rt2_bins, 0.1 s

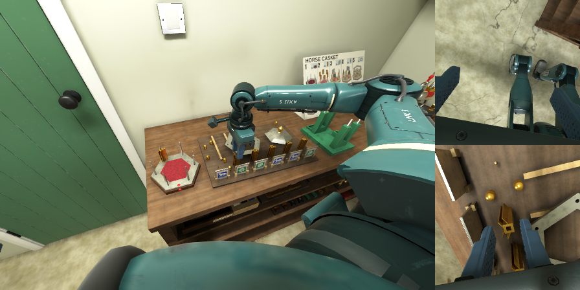R 408 -296 79, -1 -1 -100, 98 -22 -1, 31. L 304 263 233, 1 0 -100, 0 -100 0, 110. Base. Head -29 43. Camera 101 -40 484, 63 -36 -69, -49 -87 0

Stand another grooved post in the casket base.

0 128 128 122 128 128 128 184 128 128 128 128 128 128 0 128 128 128 128 128
